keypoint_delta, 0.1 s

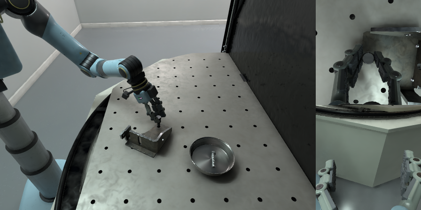R -628 569 76, 91 34 24, 29 -10 -95, 104. L -10 540 562, 41 89 -19, -42 0 -91, 21. Camera 1500, -2 64 77, 100 2 0

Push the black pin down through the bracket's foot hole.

R500500500 L500502500509501519492501480
